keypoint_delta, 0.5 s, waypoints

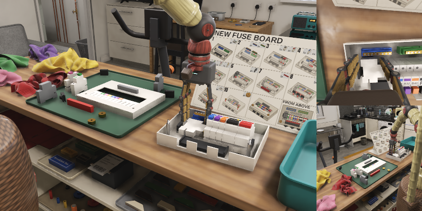R 119 436 867, 0 100 0, 88 0 -48, 61. Base. Camera 480, 0 42 91, 100 0 0

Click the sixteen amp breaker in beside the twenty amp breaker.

R499511499520500489479500512 B500500500
